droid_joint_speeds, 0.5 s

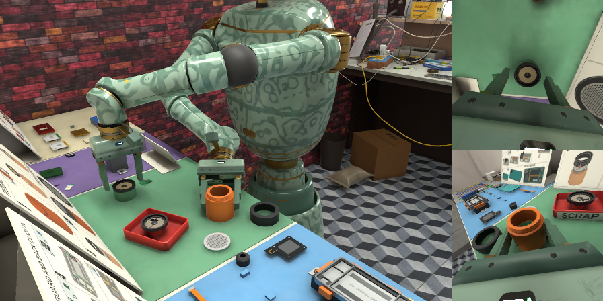R joints 79 -14 -109 74 -1 -50 -68, 498 287 31, 62 73 -27, 76 -65 -1, 63. L joints 105 5 -110 52 132 -91 154, 629 70 45, 0 0 -100, 99 -12 0, 72. Torso joints 250. Base. Camera 902 844 478, -55 -72 -42, -78 62 -3

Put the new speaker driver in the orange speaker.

[0.00, 0.00, 0.00, 0.00, 0.00, 0.00, 0.00, 0.51, -0.02, -0.02, -0.01, -0.02, -0.02, 0.01, 0.00, 0.71, 0.000, 0.000, 0.000, 0.000]
